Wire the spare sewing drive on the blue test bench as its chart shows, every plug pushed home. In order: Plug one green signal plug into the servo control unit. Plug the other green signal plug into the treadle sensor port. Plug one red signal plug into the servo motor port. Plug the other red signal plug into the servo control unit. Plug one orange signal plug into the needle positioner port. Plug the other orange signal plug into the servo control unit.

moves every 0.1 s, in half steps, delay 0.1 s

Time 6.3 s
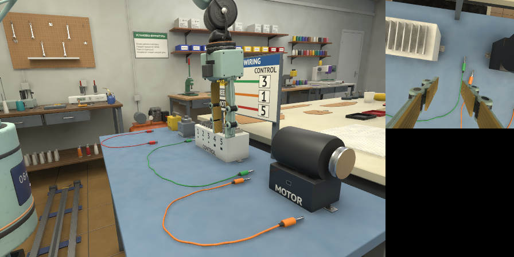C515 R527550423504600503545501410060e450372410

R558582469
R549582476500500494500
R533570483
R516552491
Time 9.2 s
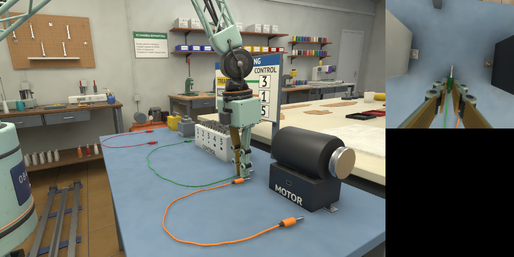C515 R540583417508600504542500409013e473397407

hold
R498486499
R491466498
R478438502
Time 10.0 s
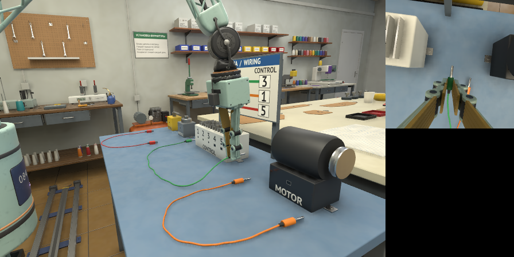C515 R530567422510599504542500409013e463384409

R420480585
R421494588
R421500590
R420502593
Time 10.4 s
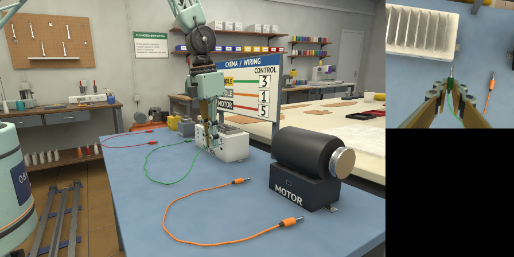C515 R514564439509600503543499410013e453376420

R422504592
R432508592
R445516586
R477528569
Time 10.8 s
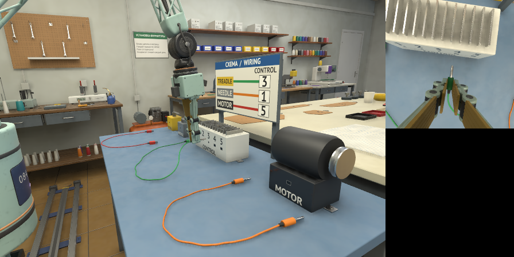C515 R501564456509600503543499410013e446374434

R507538548
R529536529503498503500
R533526520
R522512511
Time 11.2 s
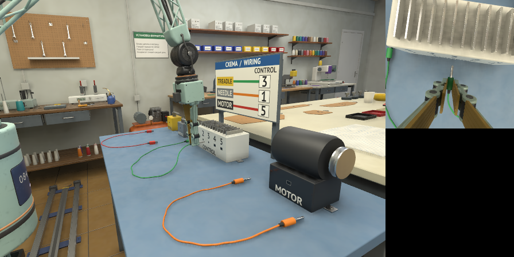C515 R501571467507600503544500410013e448379443

hold
hold
hold
R505500503
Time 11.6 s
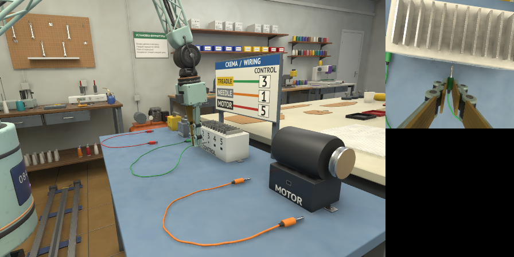C515 R503572468507600504544500410013e450381443

R509500504
R512500505
R512500507
R515500508499500498500
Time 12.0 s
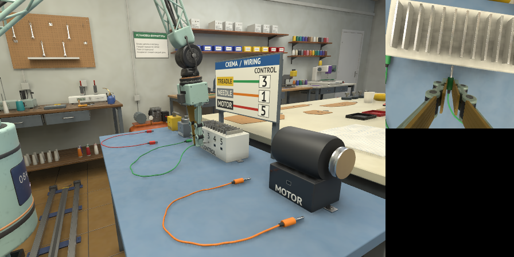C515 R504572469507600504544500410013e451382443

R519500509
R522500511
R522500511
R522500511
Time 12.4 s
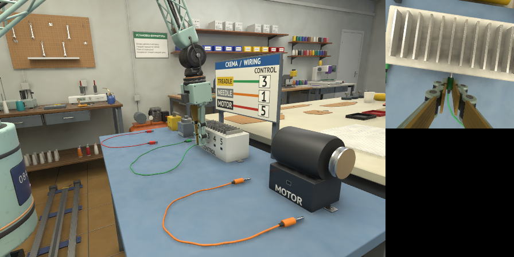C515 R508572470507600503544500410013e452384444

R522500511
R524500512
R524500512
R519500509
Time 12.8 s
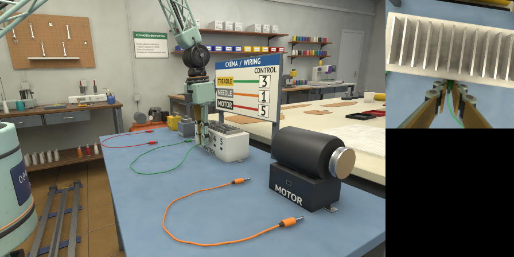C515 R511572472506600503544500410013e453385445

R514500506
R507498504
R500498500
R498498501
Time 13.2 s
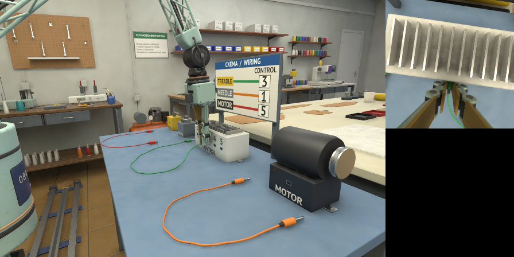C515 R511572472507600503544500410013e453385445

hold
hold
R500500500
hold
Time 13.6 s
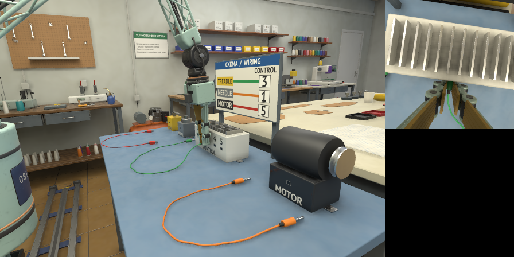C515 R511572472508600503544500410013e453385445

hold
hold
R500500500500500500523
hold
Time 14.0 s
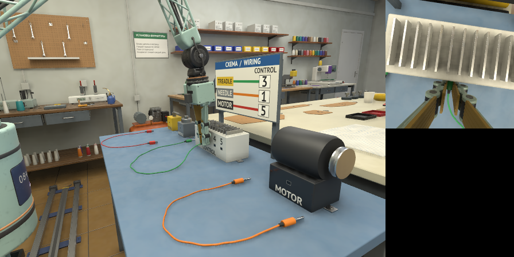C515 R511572472508600504544500410013e453385445

hold
hold
hold
hold
R498494499
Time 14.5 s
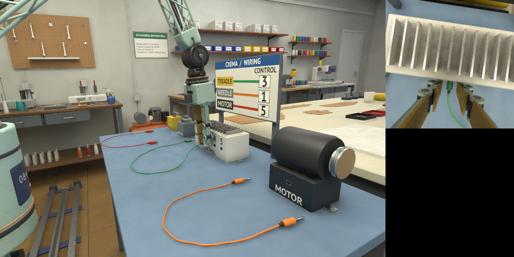C515 R511572472508600504544500410036e453385445

R488480495
R479468498
R470464510
R465470537
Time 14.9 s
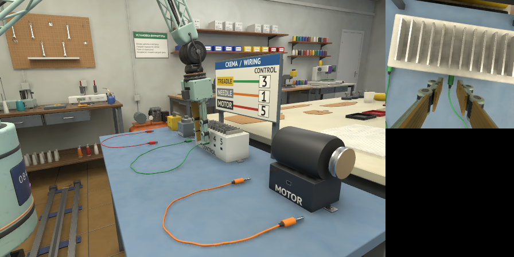C515 R508568471508600504544500410036e450381444

R455478569
R450488591499498502500
R450496603501496502500
R451500607501496502500
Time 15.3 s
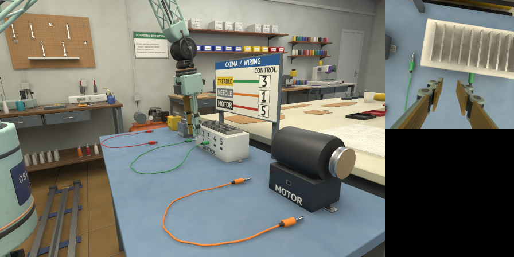C515 R499564486508600503544499410036e442378451

R453504608501496502500
R460514604502496501500
R473526590
R488538570
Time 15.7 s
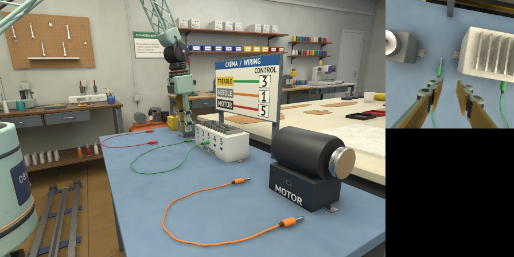C515 R490565508508600503546499411036e435380465

R504540543
R511532518
R510516506
hold
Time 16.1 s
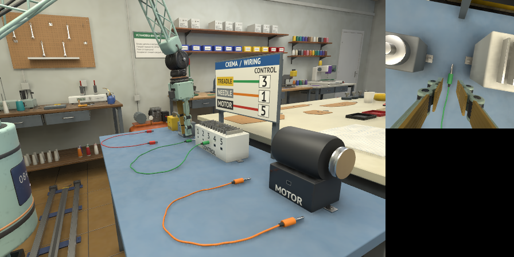C515 R490572516508600503547499412036e437387473

hold
hold
R502512499
R505522503
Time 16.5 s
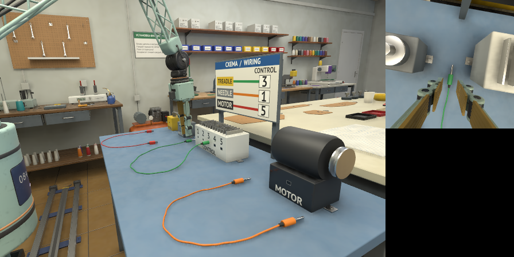C515 R491573516508600504547500412036e437387473

R505538503500502500500
R505542503
R502540501499502498500
R502530499
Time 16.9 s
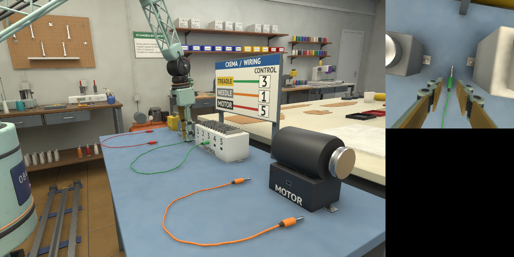C515 R492580516507600504546500411036e441392475

R498514501
R500506500
R500506500500500500464
hold
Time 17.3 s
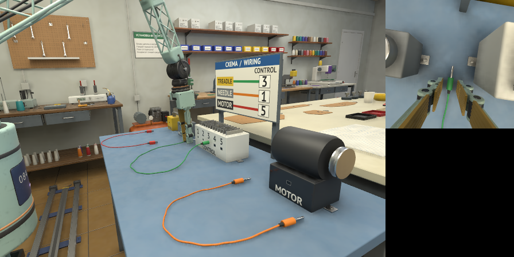C515 R492583516508600504546500411036e442395477

hold
hold
hold
hold
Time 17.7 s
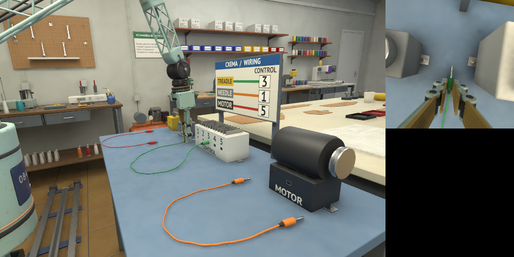C515 R491583516508600504545500411013e442395477

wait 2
R495490495
R485474492
R471450492
R459434495
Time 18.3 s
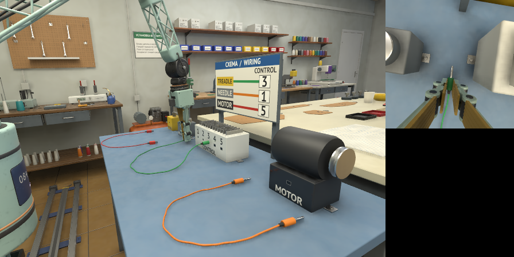C515 R490580515508600504545500411013e441393476

R448432514
R442440537
R436458561
R436472578
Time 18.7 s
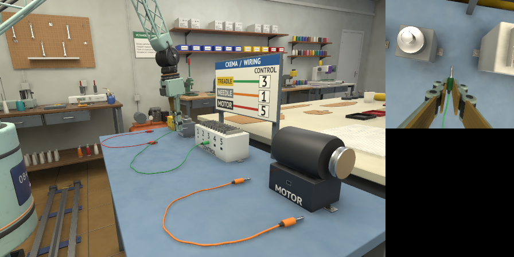C515 R479567519509600504545500411013e429381474

R440486589
R443494593501502502500
R445500594
R446500596
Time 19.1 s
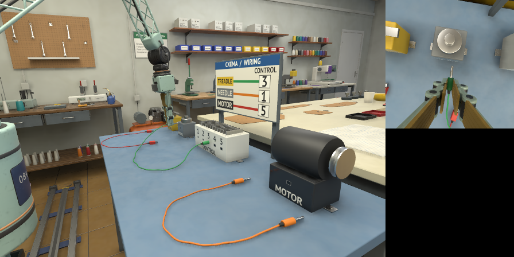C515 R468564535509600502545498411013e419381484

R446500596
R445500594
R445502594
R448504595
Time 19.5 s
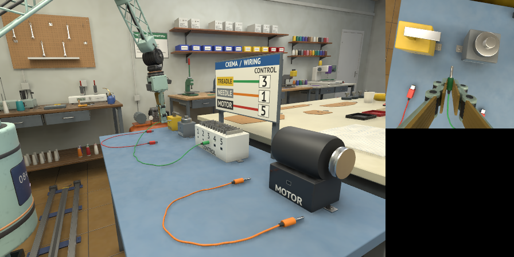C515 R456564555508600502544498410013e410385494

R453508592
R459516584504502501500
R476528563
R497536540
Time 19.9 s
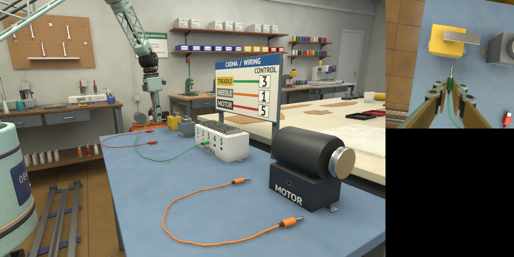C515 R446565574508600502544498410013e403391505

R515536523
R520526513
R516514506
hold
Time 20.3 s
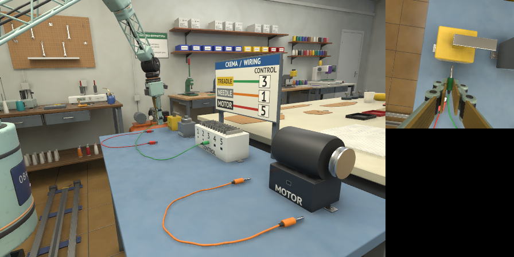C515 R448572580508600504544500410013e405398510

hold
hold
R500500500
hold
R505500503
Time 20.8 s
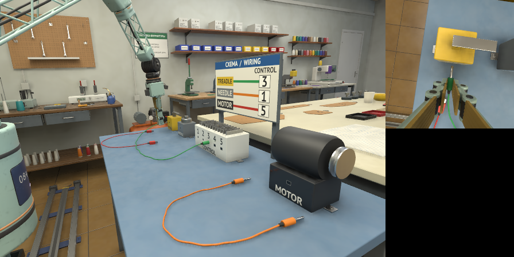C515 R448572580508600504544500410013e405398510

R507498504
R510498506
R512500507
R517502508
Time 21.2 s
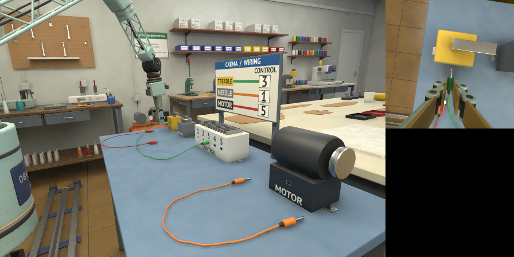C515 R449572581508600504544500410013e406399510

R521500509
R522500511
R522500511
R524500512
